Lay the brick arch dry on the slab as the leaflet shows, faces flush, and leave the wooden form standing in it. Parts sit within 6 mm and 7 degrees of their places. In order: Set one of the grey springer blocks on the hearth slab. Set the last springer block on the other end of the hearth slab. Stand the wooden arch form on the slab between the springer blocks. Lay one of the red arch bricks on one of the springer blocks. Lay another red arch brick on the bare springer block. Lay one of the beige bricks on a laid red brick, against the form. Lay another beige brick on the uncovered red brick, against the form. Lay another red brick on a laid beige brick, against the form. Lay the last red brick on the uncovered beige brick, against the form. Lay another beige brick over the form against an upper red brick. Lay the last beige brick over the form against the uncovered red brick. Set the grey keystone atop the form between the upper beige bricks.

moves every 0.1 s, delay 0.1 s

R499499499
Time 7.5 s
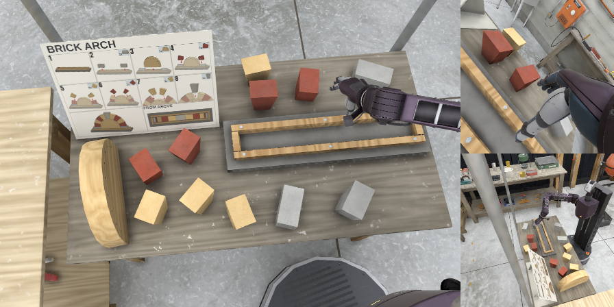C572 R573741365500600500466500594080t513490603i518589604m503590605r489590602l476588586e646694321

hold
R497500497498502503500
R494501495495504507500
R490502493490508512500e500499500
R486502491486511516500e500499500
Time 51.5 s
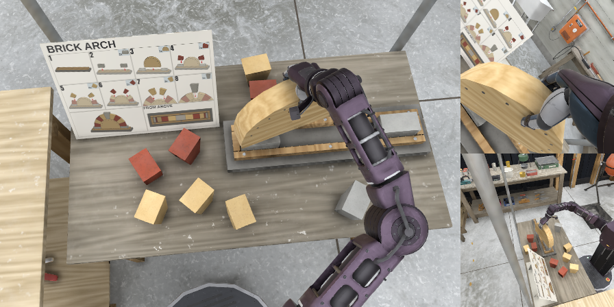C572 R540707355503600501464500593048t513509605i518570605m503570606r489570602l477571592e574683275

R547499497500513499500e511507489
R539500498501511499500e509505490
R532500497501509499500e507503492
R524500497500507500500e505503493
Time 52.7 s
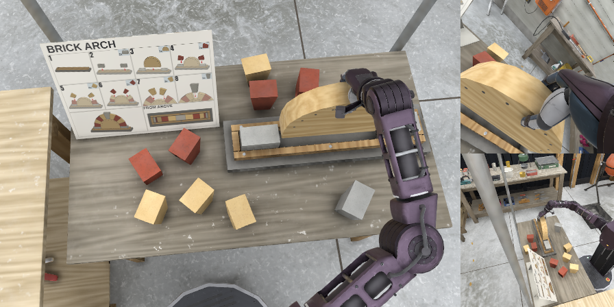C572 R568710355504600501490500599048t513509605i518570605m503570606r489570602l477570592e580687268

R498494497
hold
hold
R499494497
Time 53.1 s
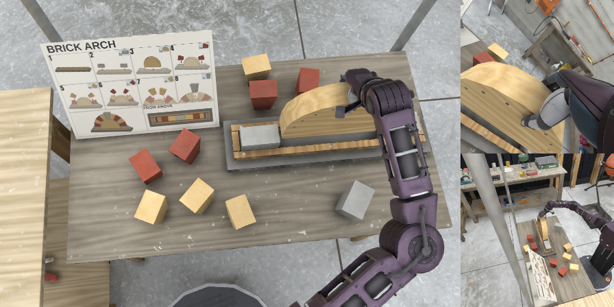C572 R568710354504600500490500599048t513509605i518570605m503570606r489570602l477570592e580687268

hold
hold
R499499497
R499503497500499499500
R499506498
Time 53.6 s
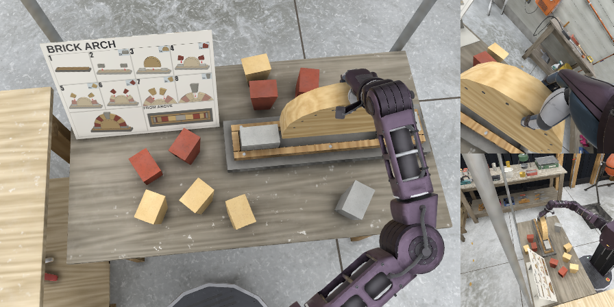C572 R568710354504600501490500599048t513509605i518570605m503570606r489570602l477570592e581688268

R498505498500499499500
R496502497
R495500497
R497502497500500501500
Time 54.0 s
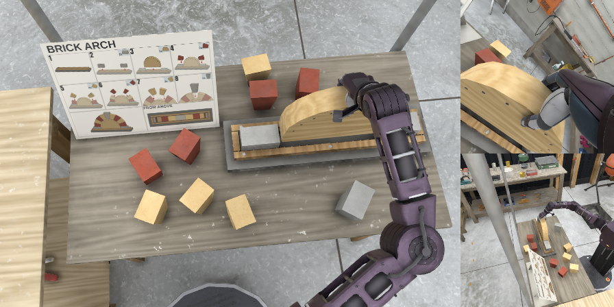C572 R567715354505600500488501599048t513509605i518570605m503570606r489570602l477570592e581689268

R500507498500500502500
R503511498500500502500
R503512498500500502500
R501512498t500544484l501498500
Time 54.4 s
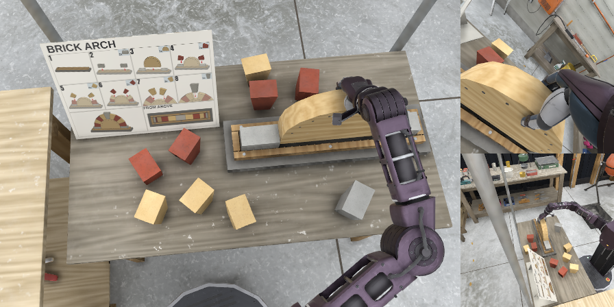C572 R568720354503600500488501599048t513509605i518570605m503570606r489570602l477570592e582691267

R500511498
R499510498
R499510497
R499507498
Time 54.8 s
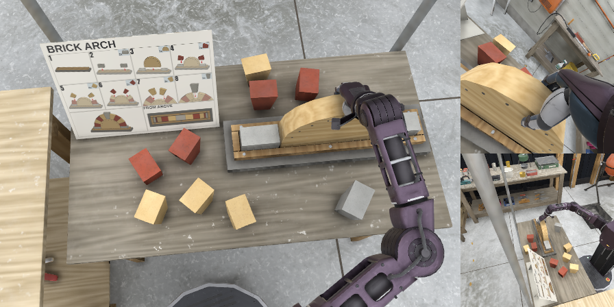C572 R568726354502600499488501599048t513509605i518570605m503570606r489570602l478570592e583693266

R499504498
hold
hold
hold
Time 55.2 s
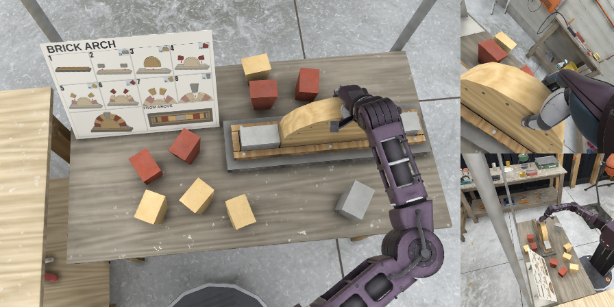C572 R568729354502600500489501599048t513509605i518570605m503570606r489570602l478570592e583694266

R499500498t499535491i500480497m501489497r501495499l500498500
Rt499512499i500493500m500496500r500498500l500499500
Rt500499500i500501500m500501500r500501500l500501500
Rt500497500i500503500m500503500r500503500l501501500
Rt500496500i500505500m500505500r500505500l501504500
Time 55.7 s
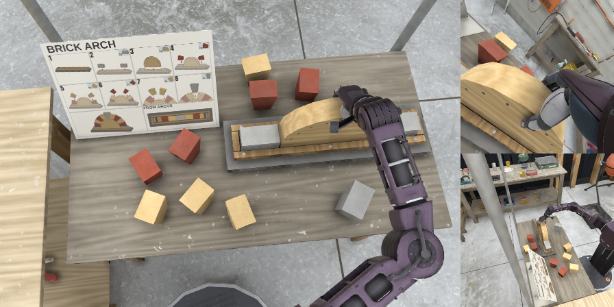C572 R568729354502600500489500599052t513506605i518571605m503571606r489571602l477571591e583694266

Rt500487499i500512500m500513500r500513500l499511497
Rt500491499i500512499m500511499r500510500l499511497
Rt500496499i500504499m500503499r500503500l499506498
R499498499t500497500i500501500m500502499r500502500l500503499
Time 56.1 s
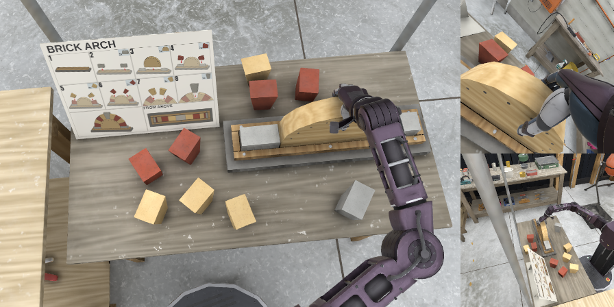C572 R568729354502600500488500599074t513497604i518584605m503583605r489582602l477582589e583694266

R499490499t500498500m500501500l500502499
R498480499l500502499
R495472500500501501500
R490470500500502503500e495489505
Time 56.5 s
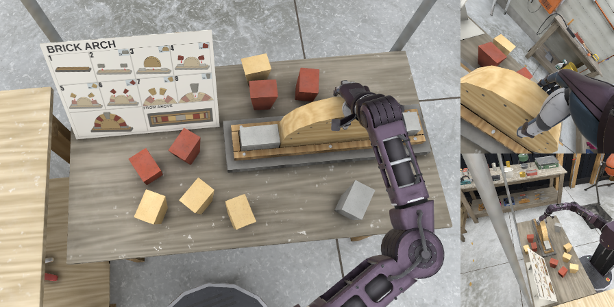C572 R568724354502600500489500599076t513495604i518583605m503584605r489584603l477583589e583693266

R477477501501505507500e495488505
R463486501502509511500e496494505
R452494502502512513500e495497506
R447499502501513514500
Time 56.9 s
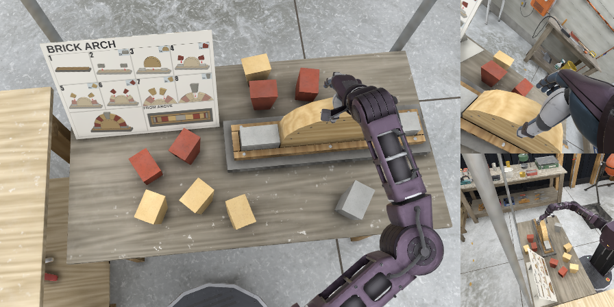C572 R557716355491600502498498600076t513495604i518583605m503584605r489584603l477582589e581689268

R444503502501514514500
R444506502501514514500
R447510502501514512500
R452513501501514510500
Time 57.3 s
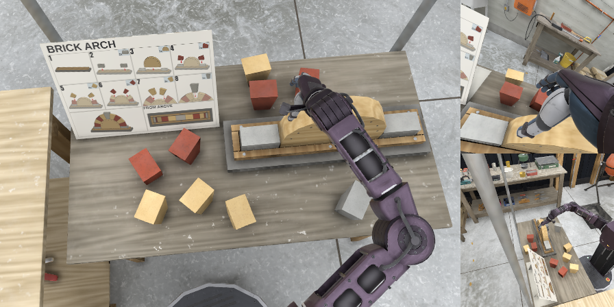C572 R535718356473596507517498599076t513495604i518583605m503584605r489584603l477582589e578688272

R461513500501512508500
R472511499500509506500
R485506499500505503500e495497504
hold
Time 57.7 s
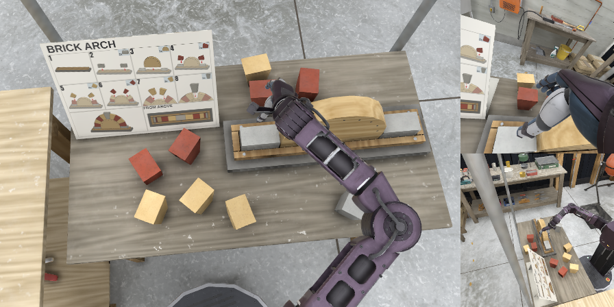C572 R520723357465593512532500595076t513495604i518583605m503584605r489584603l477582589e573688277

R499499499
hold
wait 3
R500500500
hold
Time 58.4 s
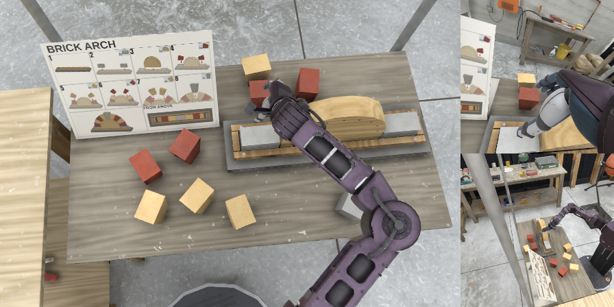C572 R520723357465593512532499595076t513495604i518583605m503584605r489584603l477582589e572687277

hold
hold
B498503500
B492513500
B484526499
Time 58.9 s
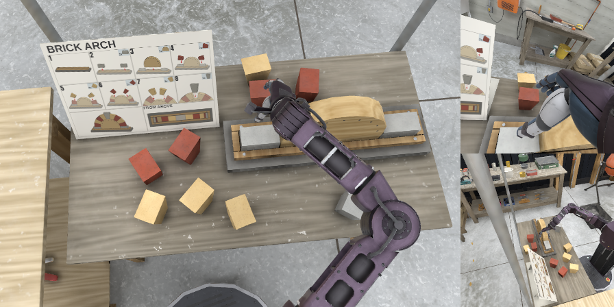C572 R520723357465593512532500595076t513495604i518583605m503584605r489584603l477582589e572687277

B477537499
B472544499
B471547499
B472545499
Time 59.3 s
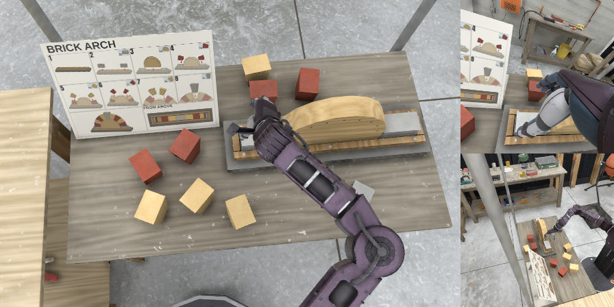C572 R509723343466593513532499595076t513495604i518583605m503584605r489584603l477582589e562687264

B476538499
B483528499
B491515499
hold
